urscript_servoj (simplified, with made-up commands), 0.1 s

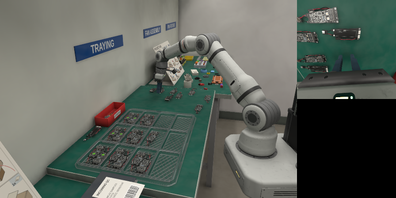R joints 55 45 67 5 63 -42, 467 -553 927, 12 -2 -99, 27 96 1, 25. Torso joints 430. Base. Camera 490 873 1410, 3 -93 -35, -100 -2 -3
servoj([0.9634, 0.7878, 1.1753, 0.0924, 1.0949, -0.7255])
rq_move(198)
set_torso([0.430])
set_base([0.000, 0.000, 0.0000])

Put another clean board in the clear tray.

servoj([1.0203, 0.9321, 0.9072, 0.1077, 1.2060, -0.7774])
set_base([0.000, 0.000, -0.0004])
